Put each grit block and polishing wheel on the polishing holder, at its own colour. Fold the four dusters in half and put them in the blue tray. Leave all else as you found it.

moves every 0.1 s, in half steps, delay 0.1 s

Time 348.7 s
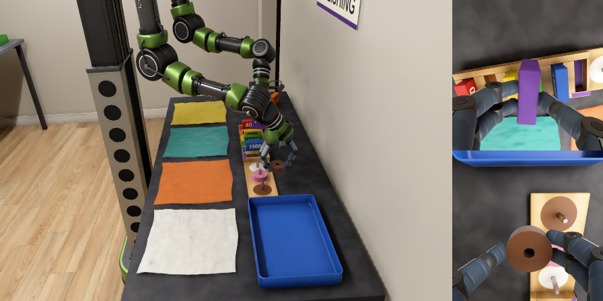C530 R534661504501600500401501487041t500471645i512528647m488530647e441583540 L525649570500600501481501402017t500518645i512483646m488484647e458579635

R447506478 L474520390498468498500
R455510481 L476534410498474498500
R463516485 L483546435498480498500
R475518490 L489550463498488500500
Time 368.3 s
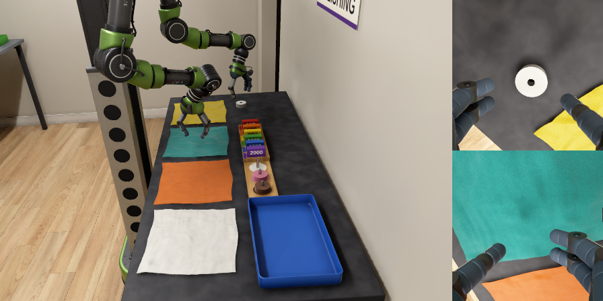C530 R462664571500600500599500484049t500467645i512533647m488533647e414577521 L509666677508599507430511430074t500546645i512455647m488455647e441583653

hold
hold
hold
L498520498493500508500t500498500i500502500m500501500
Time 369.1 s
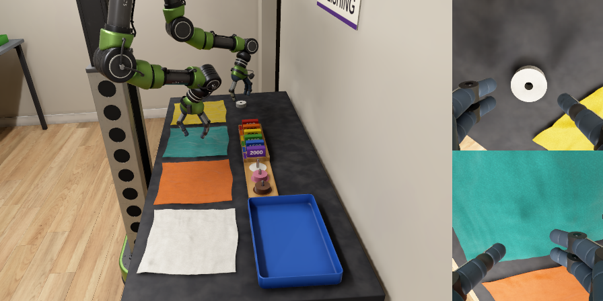C530 R462664571500600500599500484049t500467645i512533647m488533647e414577521 L509671677502600503429503430067t500542645i512458647m488457647e447582656

L496540500m500499500
L496524500t500504500
hold
hold
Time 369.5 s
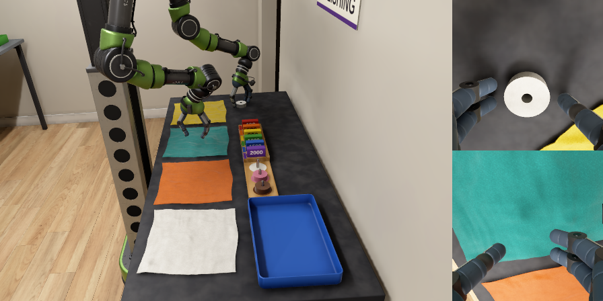C530 R462664571500600500599500484049t500467645i512533647m488533647e414577521 L509679677500600501429500430068t500543645i512458647m488457647e452581658

hold
Lt500496500i500504500m500504500
Lt500495500i500505500m500505500
Lt500495500
Lt500495500i500505500m500505500
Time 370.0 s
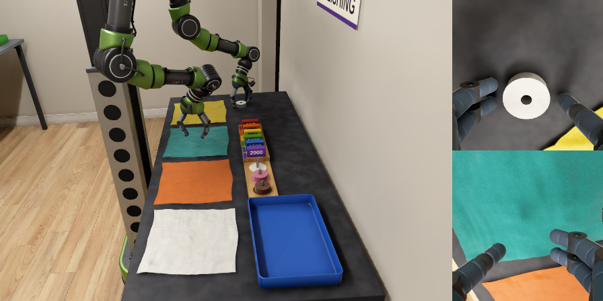C530 R462664571500600500599500484049t500467645i512533647m488533647e414577521 L509679677500600501429500430065t500541646i512460647m488459647e452581658

Lt500495500i500505500m500505500
Lt500495500i500505500m500505500
Lt500495500i500505500m500505500
Lt500495500i500505500m500505500
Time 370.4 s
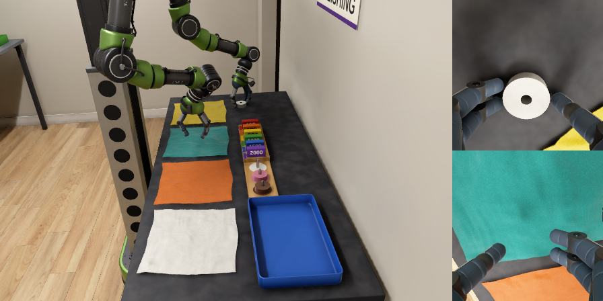C530 R462664571500600500599500484049t500467645i512533647m488533647e414577521 L508679677500600501429500430052t500535646i512466647m488465647e452581658

Lt500495500i500505500m500506500
Lt500495500i500505500m500506500
Lt500498500i500505500m500506500
Lt500497499i500502499m500502499
Lt500493498i500504499m500505499
Lt500488497i500507498m500507498
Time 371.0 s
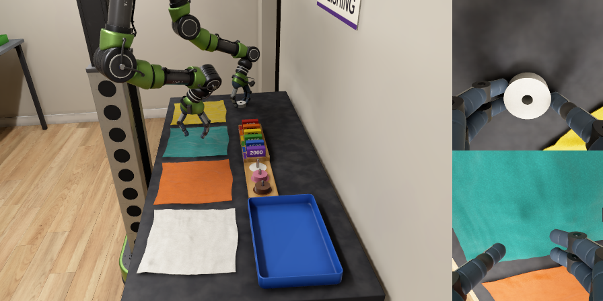C530 R462664571500600500599500484049t500467645i512533647m488533647e414577521 L508679677500600501429500430044t500532646i512470647m488471647e452581658

Lt500488497i500508498m500508498
Li500509498m500509498
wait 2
L500478496502502498500
L499454490504504494500
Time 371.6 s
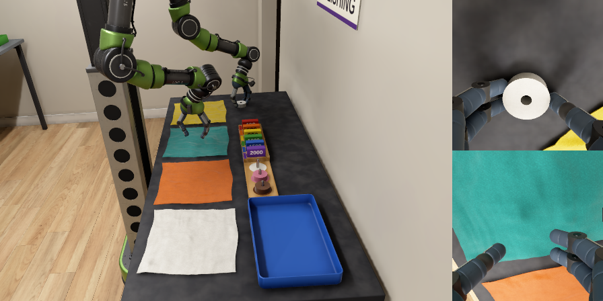C530 R462664571500600500599500484049t500467645i512533647m488533647e414577521 L509679677500600501429500430042t500529645i512470646m488471647e452581658

L500428476511508487500
L501414460513512481500
L507418432513516483500
L513434411511522487500
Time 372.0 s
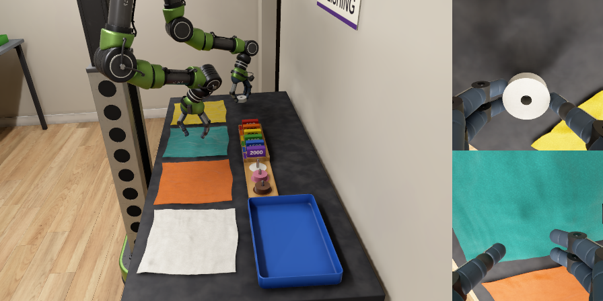C530 R462664571500600500599500484049t500467645i512533647m488533647e414577521 L509668673507600506426510433042t500529645i512470646m488471647e440583652

L518454393507526490500
L520470385505528492500
L523480383502528494500
L521486383500528496500
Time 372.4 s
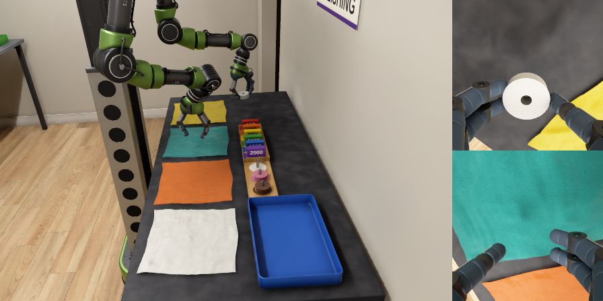C530 R462664571500600500599500484049t500467645i512533647m488533647e414577521 L512660658513599510419516444042t500529645i512470646m488471647e436583650

L518490391498526500500
L517492405498524500500
L513492425498518502500
L510494445498514502500
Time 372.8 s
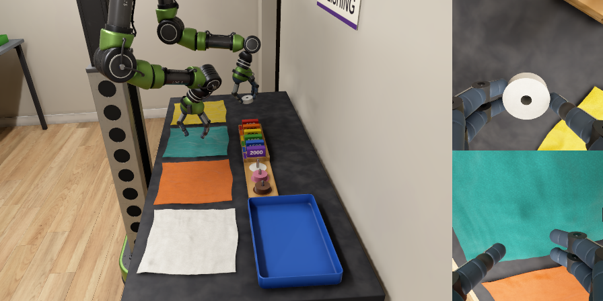C530 R462664571500600500599500484049t500467645i512533647m488533647e414577521 L516658638516598508411518458042t500529645i512470646m488471647e439583650

L504496466
hold
hold
L498498500498500500500
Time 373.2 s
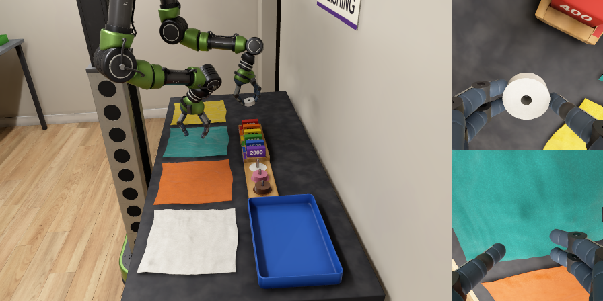C530 R462664571500600500599500484049t500467645i512533647m488533647e414577521 L517658632515599507409516462042t500529645i512470646m488471647e441583649

hold
hold
B500498500
B500492500
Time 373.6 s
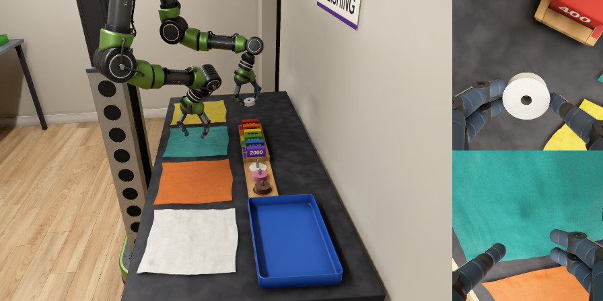C530 R462664571500600500599500484049t500467645i512533647m488533647e414577521 L517658632515599506409516462042t500529645i512470646m488471647e441583649

B500483500
B500473500
B499464499
B499457499
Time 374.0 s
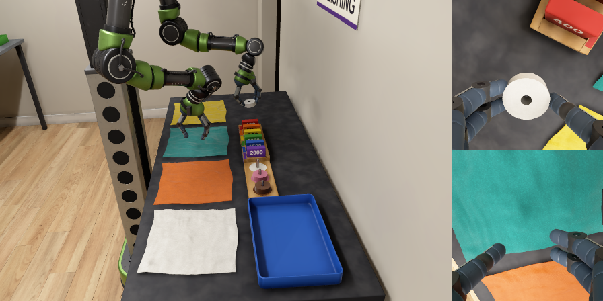C530 R462664564500600500599500484049t500467645i512533647m488533647e415577511 L517658625515599505409516462042t500529645i512470646m488471647e441583639

B499450499
B499445499
B499440499
B499437499
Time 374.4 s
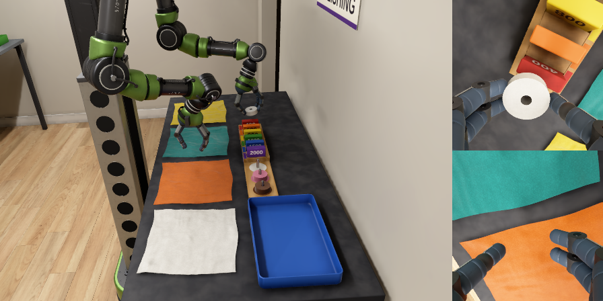C530 R463664541500600500599500483049t500467645i512533647m488533647e415577487 L518658602515599506409516462042t500529645i512470646m488471647e442583616

B499435499
B499434498
B499434498
B499436499
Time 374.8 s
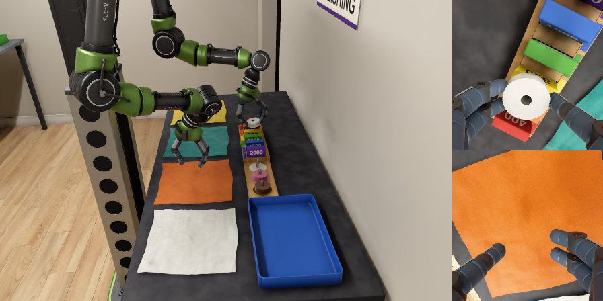C530 R463664513500600500599500483049t500467645i512533647m488533647e416577459 L519658573515599506409516463042t500529645i512470646m488471647e443583587

B499440499
B499444499
B499449499
B499456500
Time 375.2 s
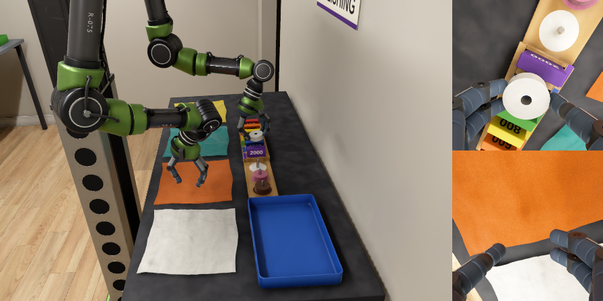C530 R464664487500600501598500483049t500467645i512533647m488533647e416577435 L520658547515599506409516463042t500529645i512470646m488471647e444583563

B500464500
B500472499
B500480499
B500489500
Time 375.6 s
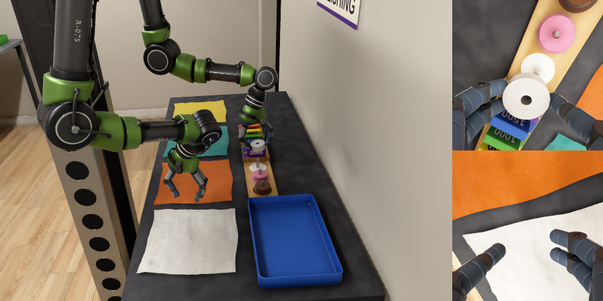C530 R464664473500600501598500483049t500467645i512533647m488533647e416577424 L520658533515599506409516463042t500529645i512470646m488471647e444583552

hold
hold
hold
hold
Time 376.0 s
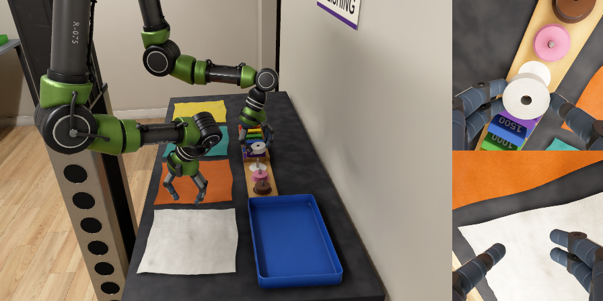C530 R464664471500600500598500483049t500467645i512533647m488533647e416577421 L520658531515599506409516463042t500529645i512470646m488471647e444583549

hold
hold
L498508498498500504500
L500520502497500510500
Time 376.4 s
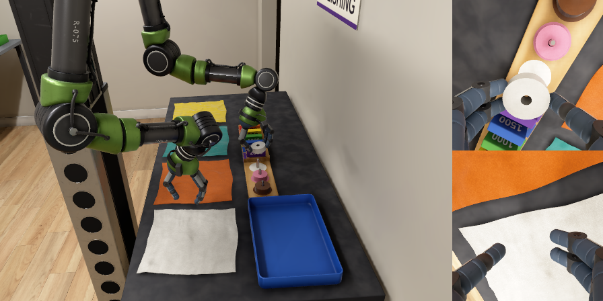C530 R464664471500600500598500483049t500467645i512533647m488533647e416577421 L520658531515599506409516463042t500529645i512470646m488471647e445583549

L500530504495500516500
L500534506495500518500
L500530504493500516500
L498526502495500514500
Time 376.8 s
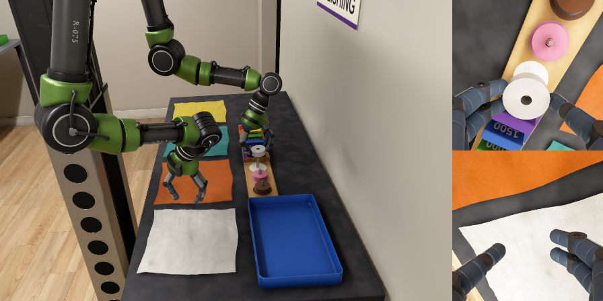C530 R464664471500600500598500483049t500467645i512533647m488533647e416577421 L520663531507600503408507463042t500529645i512470646m488471647e451582548

L498520502495500512500
L498514502
L498508502498500504500
hold
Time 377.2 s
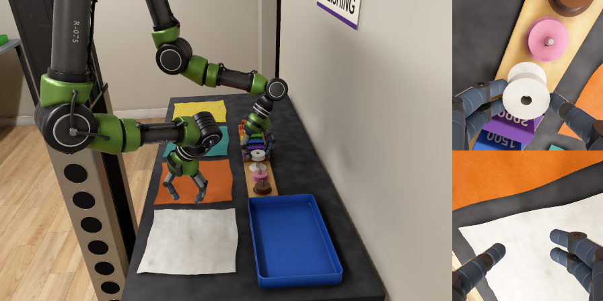C530 R464664471500600500598500483049t500467645i512533647m488533647e416577421 L520666532501600500407501463042t500529645i512470646m488471647e455582548

hold
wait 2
L500500502502500500500
L500502504
L498508504504500500500
